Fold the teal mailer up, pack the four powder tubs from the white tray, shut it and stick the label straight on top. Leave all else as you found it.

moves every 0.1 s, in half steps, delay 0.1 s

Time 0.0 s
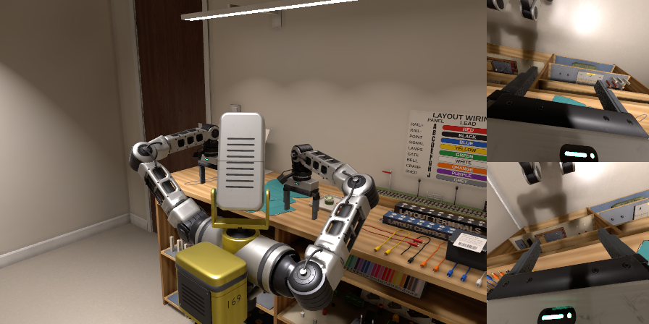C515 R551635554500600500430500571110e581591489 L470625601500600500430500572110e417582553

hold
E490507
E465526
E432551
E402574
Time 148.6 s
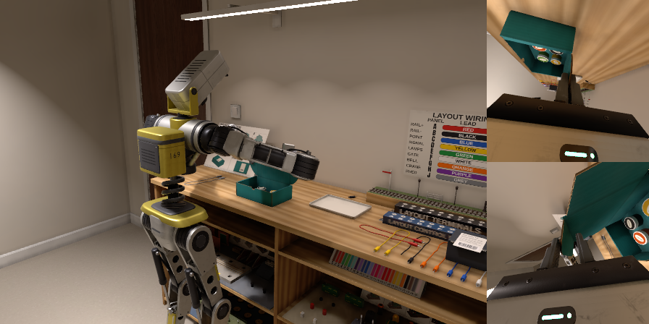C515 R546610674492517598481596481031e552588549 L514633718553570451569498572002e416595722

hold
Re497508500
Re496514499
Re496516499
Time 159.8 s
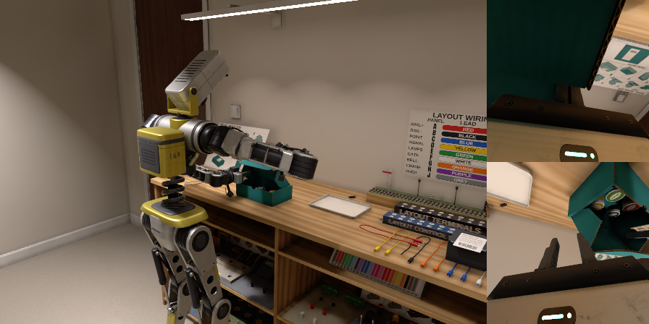C515 R551625653522566572404526505039e551585544 L508641702571506570430498571002e410625705

R482470510469476503504
R477468508470476501500
R476468507472476503505
R476468507472476503500
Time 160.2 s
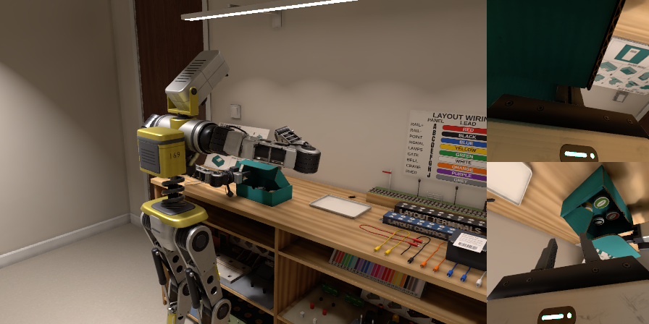C515 R547618655509581558404524482048e555583554 L508641702571506570430498571002e411625705

R476470510470478501505
R474476514470478501500
R469484519470476501506
R464496529470476501500e506478589
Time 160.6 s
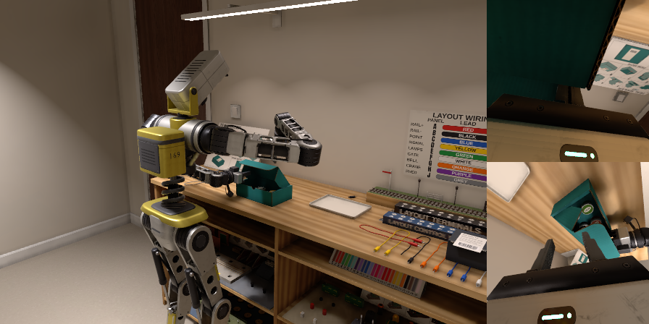C515 R541612658499592540409516461059e558580570 L508641702571506570430497571002e411625705

R460506536470478501506e499484596
R459510541472478503500e490490602
R459514541472478503506e483490600
R460514542472476503500
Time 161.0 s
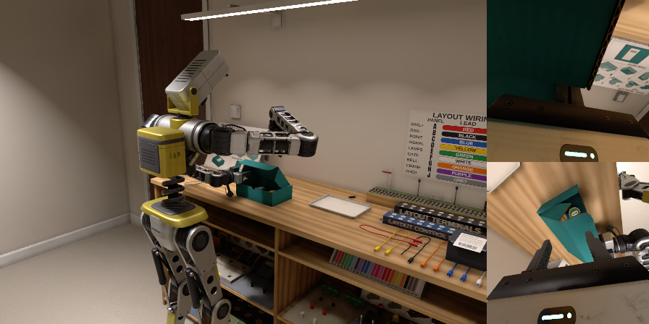C515 R533613665493598518417504444071e556577591 L508641702571506570430497571002e411625705

R460512542472476503507
R460512542470478501500
R461516538475480500500e461480583
R474534520486488500500e478486541
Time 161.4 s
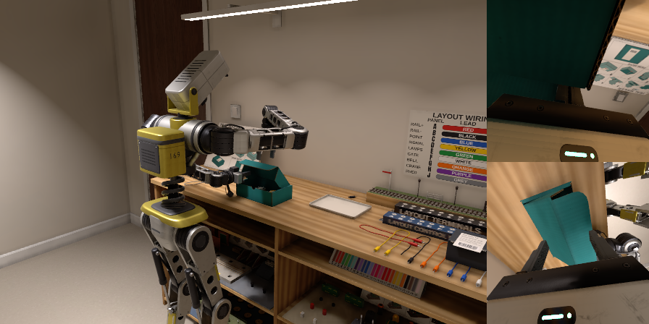C515 R524616674490599494428489431078e549574611 L508641702571506570430497571002e411625705

R490546501
R499534496 L500500500
hold
R501500501500500500500
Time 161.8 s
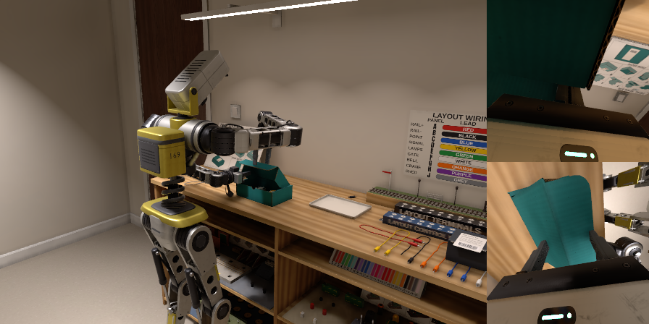C515 R521623675491599490431486429078e548575612 L508641702571506570430497571002e411625705

R500500500
R500504500
R500516500
R500528500501500499494 L500502500500500500500
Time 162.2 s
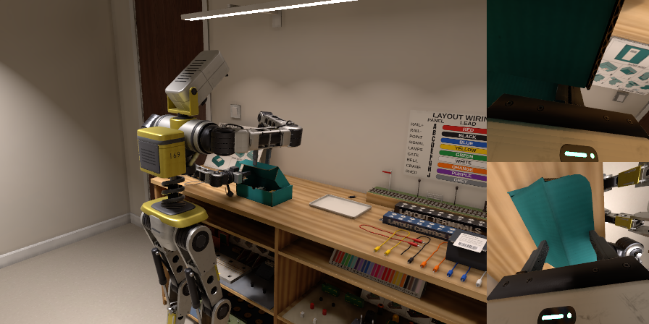C515 R521623675491599490431486429078e548576612 L508641702571506570430497571002e411625705

R500526500506500494500
R501518501511500489491
R503510503516500485500
R504510504519500482496 L500500500
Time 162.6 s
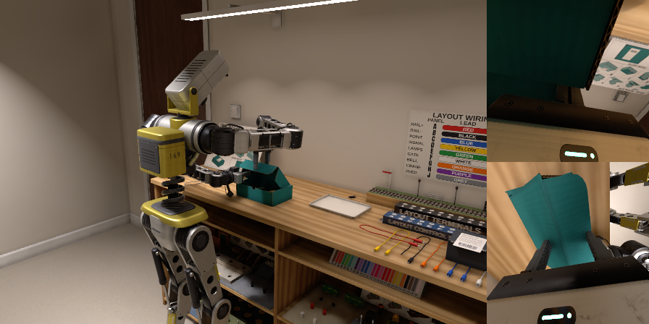C515 R522628676496600496430494429068e549578610 L508641702571505570430497571002e410625705

R504510504520500480500
R504508504520500480494
R506508506520500480500
R506508506520500480492
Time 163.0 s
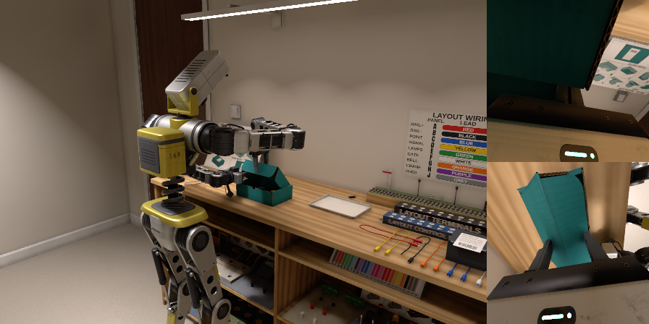C515 R522629676510599511431515429058e551578607 L508641702571505570430497571002e410625705

R508508506521500479495e506492489
R507506504520500480494e506492489 L500500500499500501520
R506504503511500489500e501502496
R503504503504500496500
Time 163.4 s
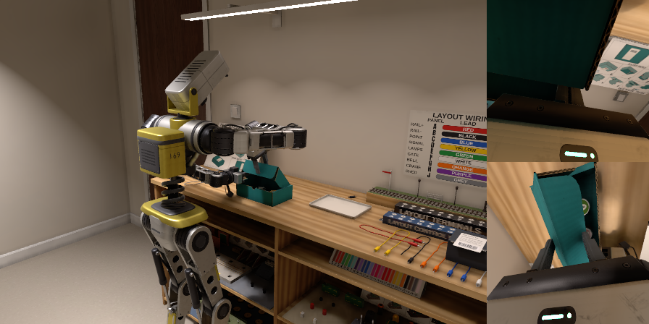C515 R524630678524594525435535433047e552577605 L508641702571506570430497571002e410625705

hold
hold
hold
L493500493
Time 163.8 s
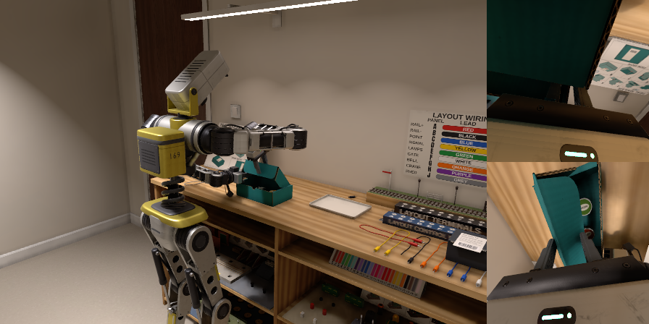C515 R524630678525593526435536433046e552577605 L508641702571506570430497571022e410625705

L465498464499498499500
L437494441500498500500e473514487
L430488454507500507500
R500504500 L438484485513504516500
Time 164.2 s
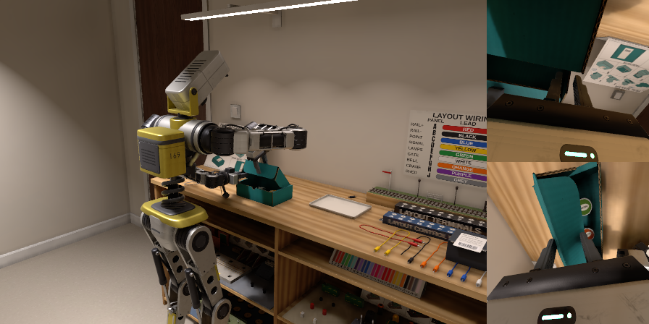C515 R524630678525593526435536433046e552577605 L498640694571507571430497571022e405627703

R497510497504500496500 L449482519518506524500
R494516494510500490500 L460480539522508529500
R492522491513500485500 L476480541524508530500
R492524491516500482500 L487482532524506530500e480458531
